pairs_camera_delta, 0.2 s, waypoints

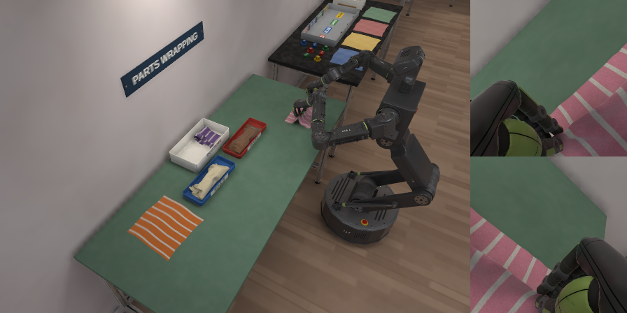R 491 -385 2193, -1 67 74, -91 -31 27, 0, tips 15 36 124, 19 49 125, 4 46 125, -13 47 122, -27 48 110. L 396 -265 2080, -2 67 74, 79 47 -40, 0, tips 16 -36 126, 23 -50 125, 4 -51 126, -13 -47 122, -28 -49 109. Base. Camera 1407, -1 -69 -73

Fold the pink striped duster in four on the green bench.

R: position x=+0 y=-9 z=-9 rotation rx=-0.4 ry=+0.6 rz=-0.6 grip=+1 thumb thumb_x=+2 thumb_y=+15 thumb_z=-5 index index_x=+1 index_y=-10 index_z=-5 middle middle_x=+1 middle_y=-4 middle_z=-2 ring ring_x=+0 ring_y=+0 ring_z=+0 little little_x=+0 little_y=+0 little_z=+0 | L: position x=+0 y=-8 z=-9 rotation rx=-0.5 ry=+0.3 rz=-0.4 grip=+1 thumb thumb_x=+1 thumb_y=-22 thumb_z=-8 index index_x=-3 index_y=+12 index_z=-5 middle middle_x=+1 middle_y=+7 middle_z=-4 ring ring_x=+0 ring_y=+0 ring_z=+0 little little_x=+0 little_y=+0 little_z=+0 | base forward=+0 left=+0 turn_left=+0.0
